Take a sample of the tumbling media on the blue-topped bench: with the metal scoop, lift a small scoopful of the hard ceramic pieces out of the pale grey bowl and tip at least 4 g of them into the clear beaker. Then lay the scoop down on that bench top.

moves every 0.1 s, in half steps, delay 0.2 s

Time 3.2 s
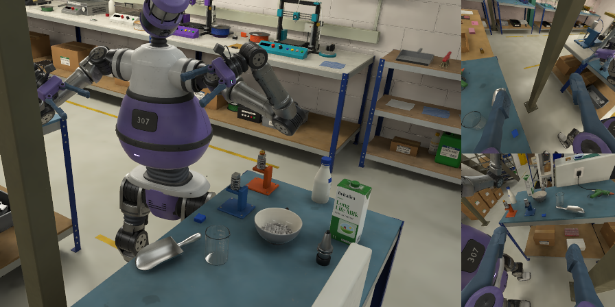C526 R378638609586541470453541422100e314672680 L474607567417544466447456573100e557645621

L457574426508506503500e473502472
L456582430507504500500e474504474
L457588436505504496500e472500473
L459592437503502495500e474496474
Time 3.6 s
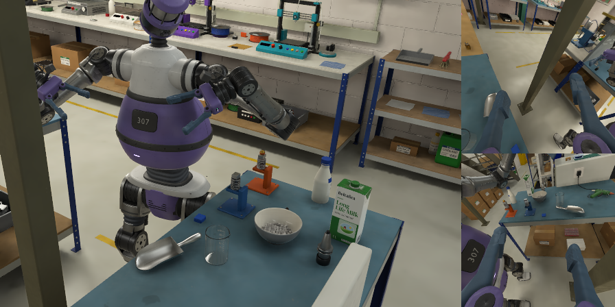C526 R378638609586541470453542422100e314672679 L464622550413543475454449572100e551647615

L464596440503500492500e474498477
L469598447501500488500e473496476
L474598450498500486500e474492477
L482594453496498485500e474490477
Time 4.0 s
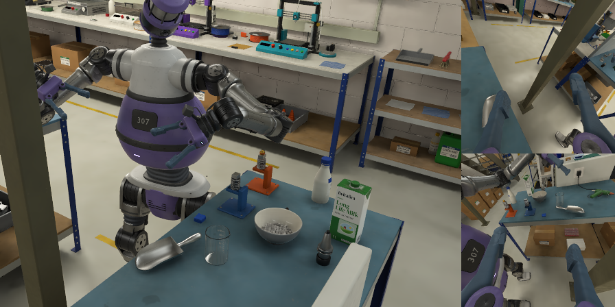C526 R378638609586541470453542422100e314672680 L455643536414547479454448572100e545647609

L490590459496498485500e477492481
L497586462494498484500e478490482
L504580463494498481500e478488482
L508572467494498481500e480488483
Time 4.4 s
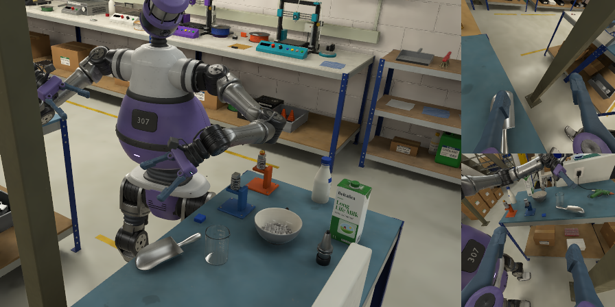C526 R378638609586541470453542422100e314672680 L450664526420556478448455573100e539645604

L513564470493498483500e483488486
L517554473493500483500e484488489
L518546474491500484500e485488490
L519538477493500485500e487488491
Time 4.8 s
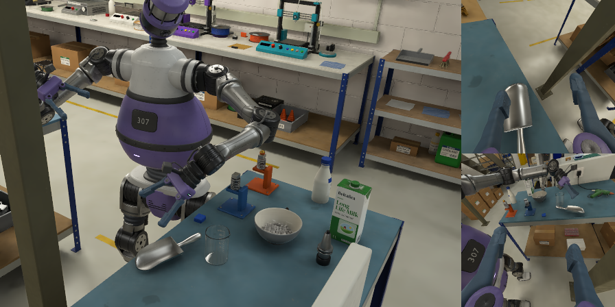C526 R378638609586541470453542422100e314672679 L452680518428565474442466574100e534643600

L515530481494500488500e490492493
L513522485495498489500e492494494
L512516489496498492500e497496498
L507510493496500495500e497496498
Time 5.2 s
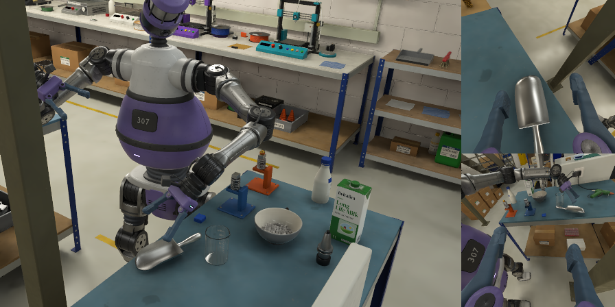C526 R378638609586541470453542422100e314672680 L456689513436571471440476576100e531641598

L505506496
hold
hold
hold
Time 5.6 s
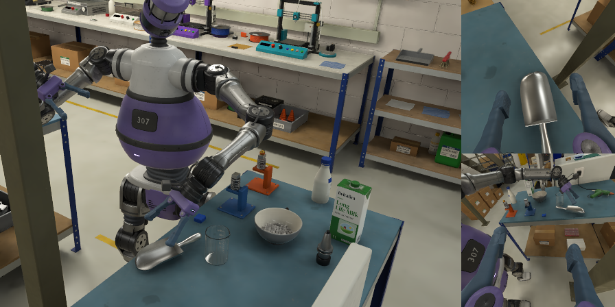C526 R378638609586541470453542422100e314672680 L458692511439573469438481576100e530640598

L502516501500500500495
L503532500
L506552499
L506566499
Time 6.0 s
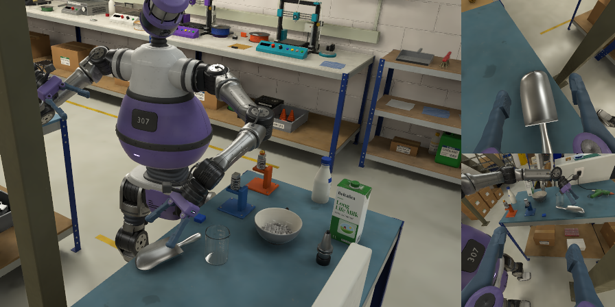C526 R378638609586541470453542422100e314672680 L458694511439573469438481576095e530641598

L504564501
L503550500
L500532500
L502518501
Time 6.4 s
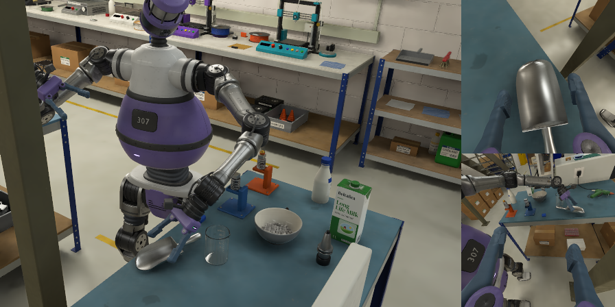C526 R378638609586541470453542422100e314672680 L459707511439573469438481576095e528647598

hold
hold
L500500500500500500460
L500500500500500500460
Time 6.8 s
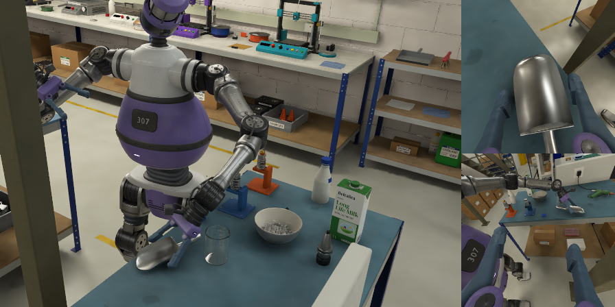C526 R378638609586541470453542422100e314672680 L459711511439573469438481576095e526649598

L500500500500500500460
L500500500500500500460
L500500500501500498490
L500502500501500498490
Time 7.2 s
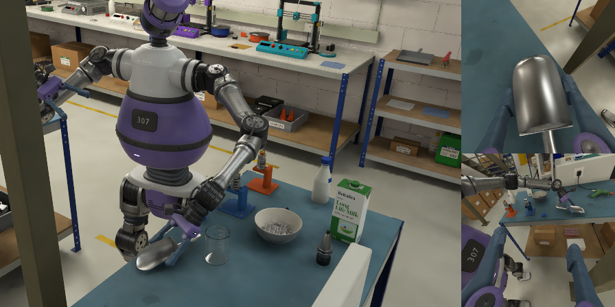C526 R378638609586541470453542422100e314672680 L459710511439573469438481576076e526649598

L500506500500500500490
hold
hold
L500508500
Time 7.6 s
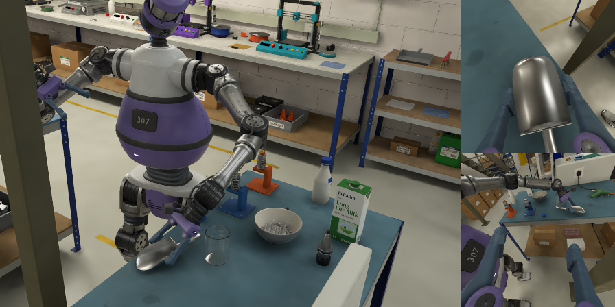C526 R378638609586541470453541422100e314672680 L459710511439573469438481576074e526649598

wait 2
L502496501500502497500
L506482502
L512458504499506492500
L520440507498510486500
L529428511499514480500
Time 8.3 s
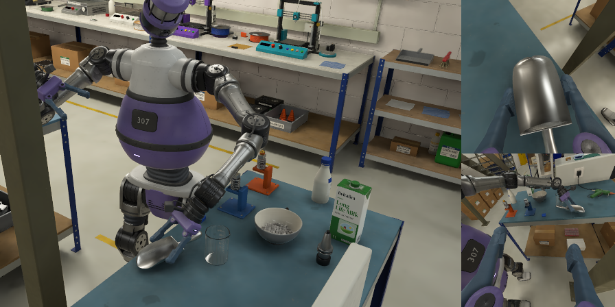C526 R378638608586541470453542422100e314672680 L460707511440574470439482577074e527648598

L541426514498518474500
L552428517499518473500
L561432518501520471500
L567438520502520470500
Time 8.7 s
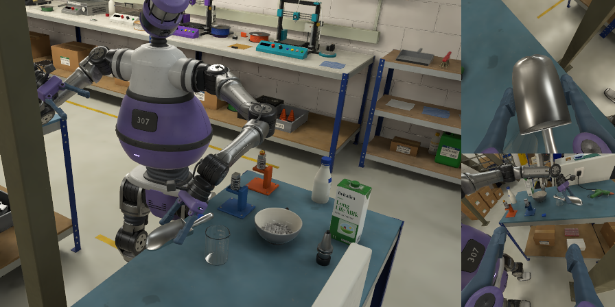C526 R378638608586541470454542422100e314672680 L468692514450583474446493584074e532638598

L573446521503520468500
L578452525505518469500
L580456524505518469500
L585462525506518467500
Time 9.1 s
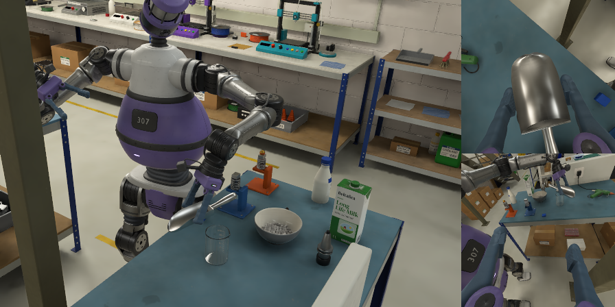C526 R378638609586541470454542422100e314672680 L483679519467592481459504591074e537629600

L588468527507518469500
L591474527507516469490e520478517
L593478528508516467500e517476514
L593484528508514467500
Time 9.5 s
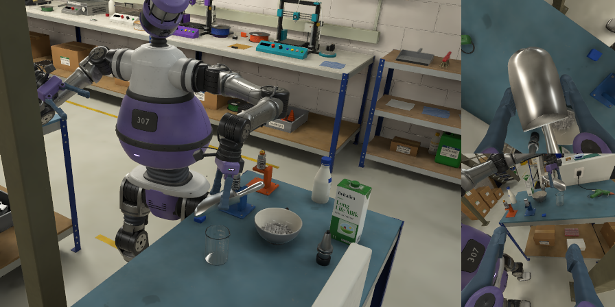C526 R378638609586541470454542422100e314672680 L502671524487598488473508596073e541624603

L593490528510514468500
L593494528511514466500
L591500527511512466500
L587506526511510466500
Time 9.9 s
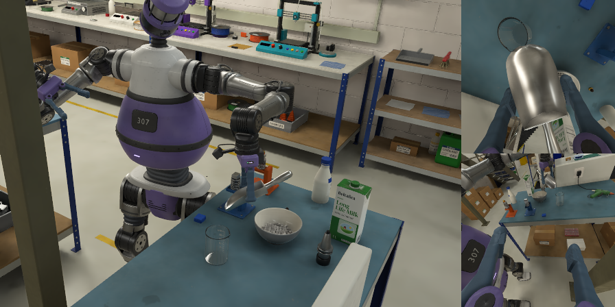C526 R378638609586541470453542422100e314672679 L525668532514599496487506599073e547620608

L582510526511510466500
L577514522513510468500
L573518521513508468500
L562520519512506469500
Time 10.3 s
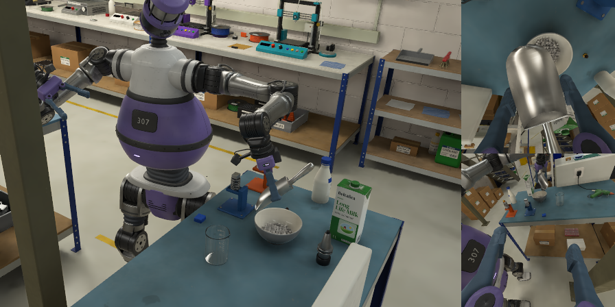C526 R378638609586541470453542422100e314672679 L542669536535594501495501600073e550621611

L550518515510504475500
L534512511507502483500
L520508507505502489500
L508504503
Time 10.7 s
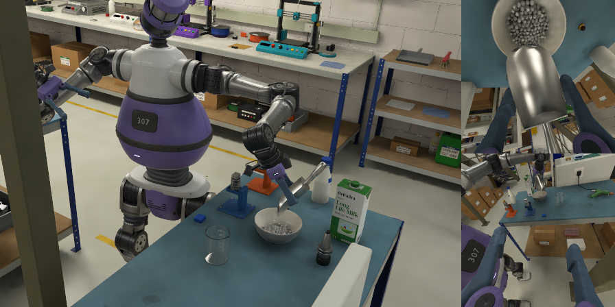C526 R378638609586541470453542422100e314672679 L555674540554584507498493600073e551622612

hold
L500500500
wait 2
L490498500499498502500
L480498501497496505500
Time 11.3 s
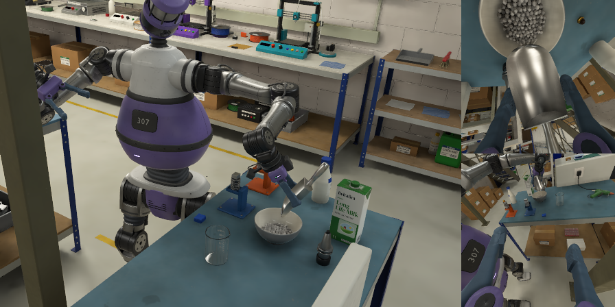C526 R378638609586541470453542422100e314672679 L557674541556582508499491600073e551623612

L464498502493492510500
L451500505491490516500
L431502508490486522500
L418504509487482525500
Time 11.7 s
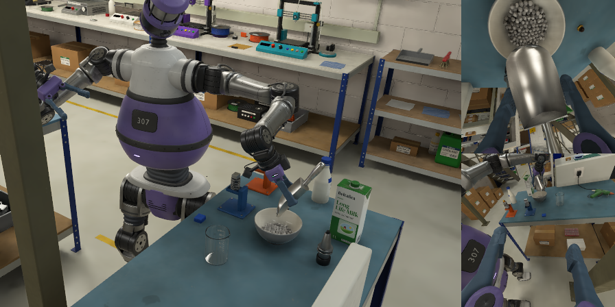C526 R378638609586541470453542422100e314672679 L552674541553585507496494600073e551623612

L410506510488480528500e498492499
L407510511488478528500e496496495
L404514511488478528500e496502495
L403518510491478528500
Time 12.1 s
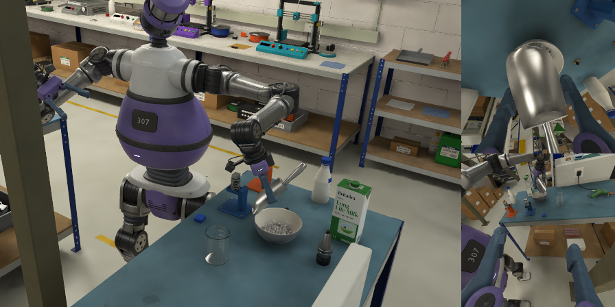C526 R378638609586541470453542422100e314672679 L535675543536593505483501599073e551622612

L404520504491476528500
L405524500491474528500
L406526495493474527500
L408526489493474527500
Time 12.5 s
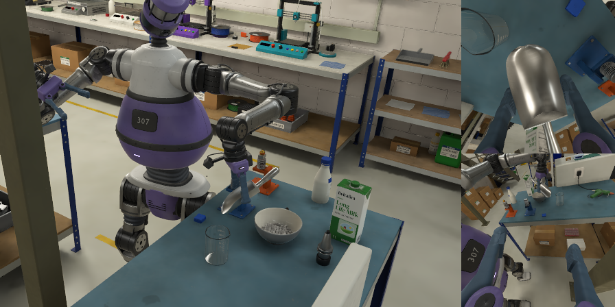C526 R378638609586541470453542422100e314672680 L514679545515599502465504594073e550623611

L412528480493474527500
L413530474494474525500
L416532466496472524500
L420534457497472525500
